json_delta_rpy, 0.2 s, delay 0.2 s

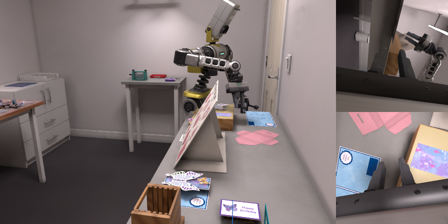R 386 -496 110, 28 -30 -91, -71 -70 2, 28. L 334 -167 -1, 29 -96 0, 0 0 100, 26. Base. Camera 757 -1913 488, -48 83 -28, 87 49 -2

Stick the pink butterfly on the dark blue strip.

{"right": {"position": {"x": -31.2, "y": -16.6, "z": 0.6}, "rotation": {"roll": 1.7, "pitch": 1.5, "yaw": 7.9}, "grip": 0.31}}
